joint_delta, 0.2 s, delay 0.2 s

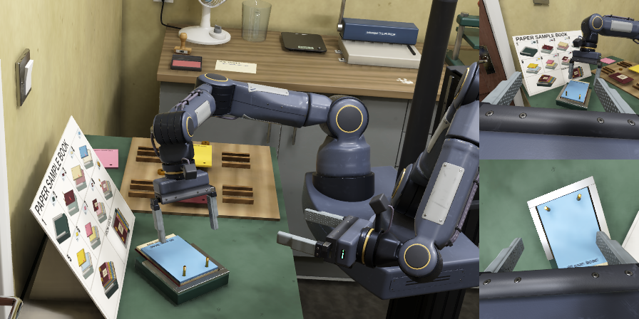R joints 10 79 75 71 -69 85 -39, 527 53 106, -12 31 -94, 99 14 -8, 110. L joints 52 11 -1 116 72 84 33, 405 327 270, 69 -72 -7, -72 -68 -9, 110. Torso joints 535. Base. Camera 920 1366 966, -32 -84 -44, -95 31 9

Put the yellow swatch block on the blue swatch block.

R572428463596528505783500 B500500500
